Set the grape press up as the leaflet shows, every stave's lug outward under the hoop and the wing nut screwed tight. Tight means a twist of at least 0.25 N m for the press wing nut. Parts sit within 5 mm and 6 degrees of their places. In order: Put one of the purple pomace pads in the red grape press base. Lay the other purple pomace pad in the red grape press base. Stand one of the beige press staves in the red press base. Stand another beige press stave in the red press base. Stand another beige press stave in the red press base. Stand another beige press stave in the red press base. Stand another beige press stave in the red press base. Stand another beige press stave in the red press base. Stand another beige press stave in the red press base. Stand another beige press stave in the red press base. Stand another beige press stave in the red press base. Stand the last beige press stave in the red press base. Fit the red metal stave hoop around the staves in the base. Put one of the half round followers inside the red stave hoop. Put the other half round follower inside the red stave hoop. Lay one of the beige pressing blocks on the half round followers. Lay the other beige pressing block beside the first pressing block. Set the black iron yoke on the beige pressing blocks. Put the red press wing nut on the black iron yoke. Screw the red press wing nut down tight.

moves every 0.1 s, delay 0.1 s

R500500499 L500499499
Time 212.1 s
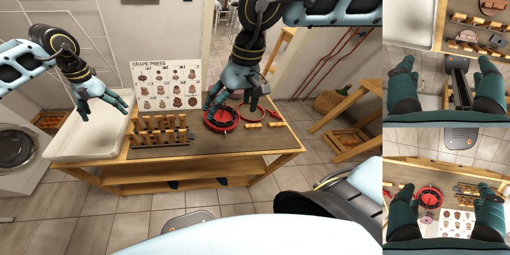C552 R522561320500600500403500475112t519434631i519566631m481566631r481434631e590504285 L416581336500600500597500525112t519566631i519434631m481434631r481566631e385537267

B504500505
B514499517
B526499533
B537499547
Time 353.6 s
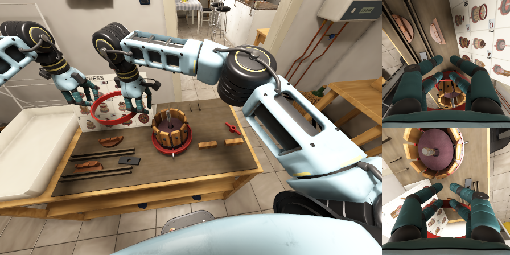C552 R449582342499600507483507402011t519486631i519514631m481514631r481486631e522534312 L395582351504600506516493598012t519514631i519486631m481486631r481514631e390538271

Lm500501500
hold
hold
hold
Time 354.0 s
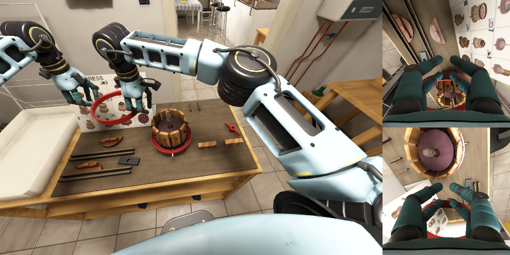C552 R449582342499600507483507402011t519486631i519514631m481514631r481486631e522534312 L394582351504600506516493598012t519514631i519486631m481486631r481514631e389538271

hold
R511499499 L519499499
R524500500 L533500500
R543502501 L551502501
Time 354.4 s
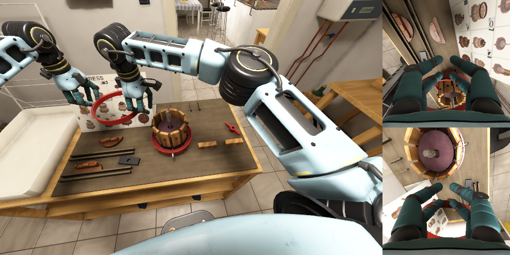C552 R452582342499600507483507402011t519486631i519514631m481514631r481486631e526534314 L398582351504600506516493598012t519514631i519486631m481486631r481514631e390538271

R556503502500500502500 L564503503
R565505502r500500499 L573506503500501499500r500499500
R567508502 L576508503
R566514502 L575514502
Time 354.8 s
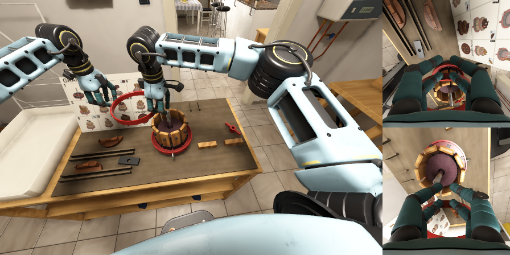C552 R471584343498600508483507402011t519486631i519514631m481514631r481486631e547534318 L417584352503600506517493598012t519514631i519486631m481486631r481514631e394538275

R563521501 L571521502
R556529501 L564529501500501499500
R546533500499501500500 L554533501
R530530500 L539530500
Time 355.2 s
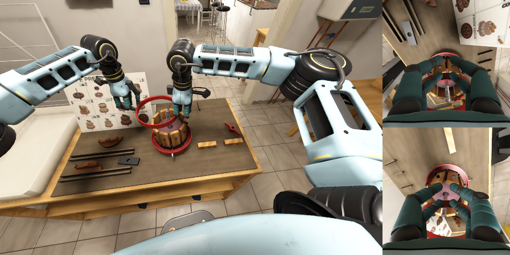C552 R492595344498600507482507402011t519486631i519514631m481514631r481485631e565538318 L438594354503600506517494598012t519514631i519486631m481486631r481514631e401541281

R516523499r500501500 L524524499
R505514499 L513514498
L507507497
R497501498r500501500
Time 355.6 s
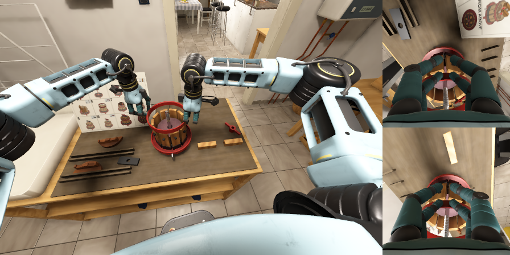C552 R496600344498600507482506402011t519486631i519514631m481514631r481486631e570541317 L441599354503600506517493598012t519514631i519486631m481486631r481514631e403544282

hold
hold
Lr500500499
hold
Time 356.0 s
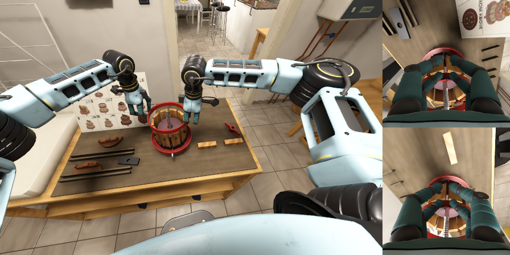C552 R496600344498600507482506402011t519486631i519514631m481514631r481486631e570541317 L441600354503600506517493598012t519514631i519486631m481486631r481514631e403544283

hold
R496502500 L504503498
R496508500 L504508499
R496512500r500501500 L505513499r500499500
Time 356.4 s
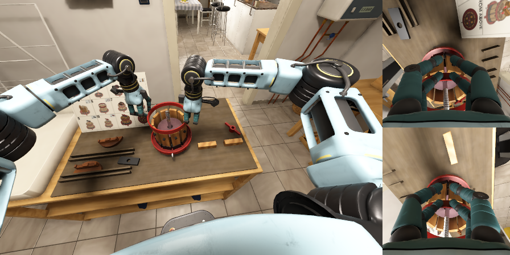C552 R496601345498600507482506402011t519486631i519514631m481514631r481486631e570542317 L441601354504600506517493598012t519514631i519486631m481486631r481514631e403545283

R497514500 L505515499
R497516499 L505517498m500500499
R497517499 L505517498
R496516498 L505517497
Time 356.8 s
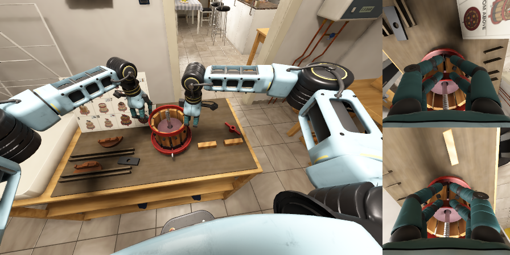C552 R496608345499600507482506402011t519486631i519514631m481514631r481486631e569544317 L441608355504600506517493598012t519514631i519486631m481486631r481514631e404548283

R496514498 L505515497
Rm500500499
L505504498m500501500
hold
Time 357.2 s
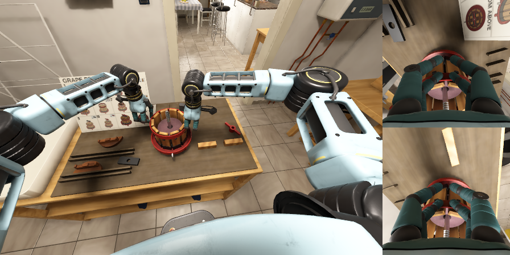C552 R496611345499600507482506402011t519486631i519514631m481514631r481486631e569546318 L441611354504600506517493598012t519514631i519486631m481486631r481514631e404549283

L505499497
L505499497500501499500
Rm500499500
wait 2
R500498498m500498500 L501498498
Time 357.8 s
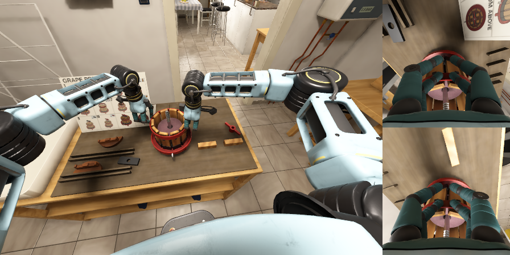C552 R496611345498600507482506402011t519486631i519514631m481515631r481486631e569546318 L441611354504600506518493598012t519514631i519486631m481486631r481514631e404550283

R504498497 L498498499
R507496497 L494496499m500502500
R510493496 L491493500
R510483497 L491484499m500501500
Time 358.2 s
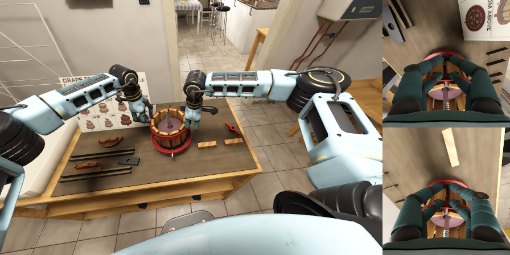C552 R497610344498600507482507402011t519486631i519514631m481513631r481486631e571546317 L440610355504600506518493598012t519514631i519486631m481487631r481514631e403549283

R511473498500501500500m500501500r500499500 L489477498500498500500t500506500i500494500m500494500r500506500
R525463498500506500500e520484491 L475482495499495500500t500510500i500490500m500489500r500510500
R544459496499510499500e535483483 L457493491499491501500
R564460495498515499500 L441511487498487501500
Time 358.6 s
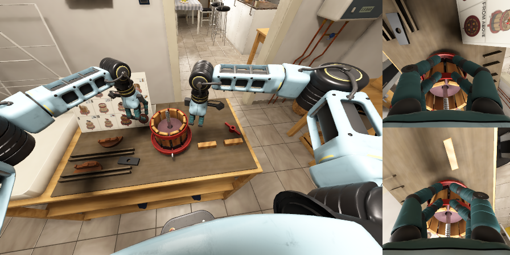C552 R507598344498600507475507403011t519486631i519514631m481514631r481486631e578541314 L430605353504600506512494599029t519523631i519478631m481478631r481522631e399547280

R576464494497518499500 L432524484498485502500r500503500
R583467494496520499500 L427533483497484502500
R586468494496521499500 L425536483497484502500i500499500
R587468493496521499500 L425537484497484501500
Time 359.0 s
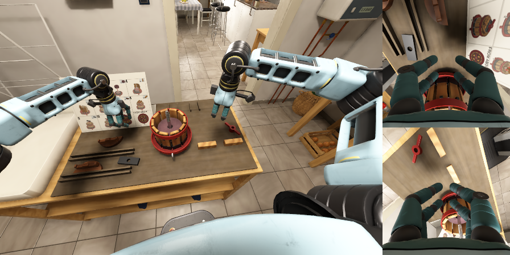C552 R530589343499600505457504410011t519486631i519514631m481514631r481485631e597540302 L409614349502600503496497600032t519524631i519476631m481476631r481524631e390551273

R585469493496521499500 L427537484497485501500
R579472494496519499500 L437537486498487501500
R569476494497516499500 L451537488498490502500
R552482496498512499500 L469531492499494502500
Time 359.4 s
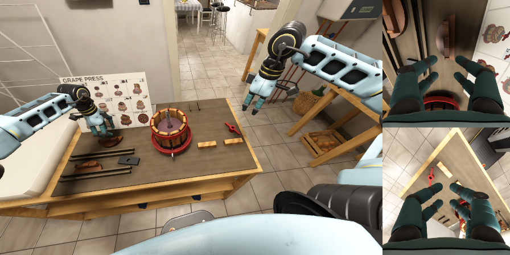C552 R557579341499600502439501421011t519486631i519514631m481514631r481485631e609543287 L388627345501600500481500598032t519524631i519476631m481476631r481524631e386556270

R536487497498509499500 L483524496500496501500
R520493498 L493514498
L498507499
R503498498
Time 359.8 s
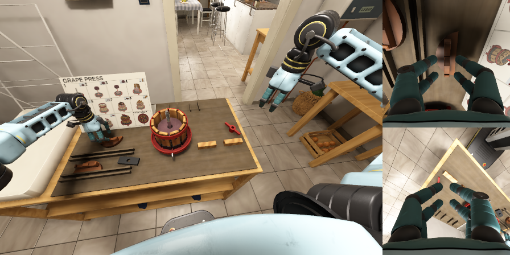C552 R566576341499600500433499426011t519486631i519514631m481514631r481485631e611544283 L383633344500600500477500597032t519524631i519476631m481476631r481524631e387559270

hold
hold
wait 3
R499500499 L499500499
hold
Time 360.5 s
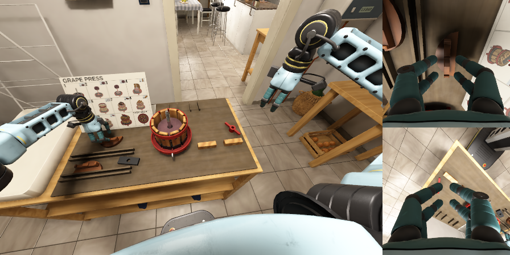C552 R566576340500600500433500426011t519486631i519514631m481514631r481485631e612544283 L383633344500600500477500597032t519524631i519476631m481476631r481524631e387559270

R499500499 L499500498
hold
R499499499
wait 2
L500510500t500499500i500502500m500501500r500499500
